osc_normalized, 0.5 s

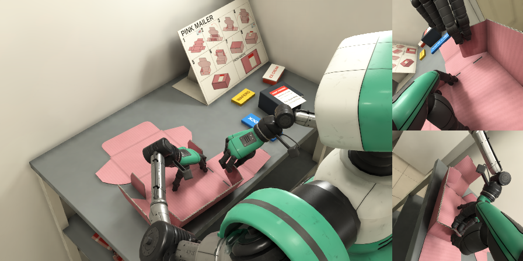R 404 -125 85, 28 6 -96, 26 96 14, 10, tips 13 35 123, 23 59 125, 6 61 125, -10 42 58, -22 41 52. L 502 -40 14, 5 -4 -100, -3 100 -4, 96, tips 14 14 122, 24 -106 124, 6 -107 125, -10 -40 66, -22 -39 59. Base. Camera -145 510 983, 55 -49 -67, -66 -75 0

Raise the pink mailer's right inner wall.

[0.035, -0.111, 0.212, 0.080, 0.046, 0.070, 0.43, 0.006, -0.041, 0.000, -0.001, 0.036, -0.001, 0.000, 0.037, 0.000, 0.001, -0.022, 0.028, 0.005, -0.005, 0.016, 0.000, 0.000, 0.000, 0.000, 0.000, 0.000, -0.88, 0.004, 0.008, -0.004, 0.000, 0.000, 0.000, 0.000, 0.000, 0.000, 0.000, 0.000, 0.000, 0.000, 0.000, 0.000, 0.000, 0.000, 0.000]
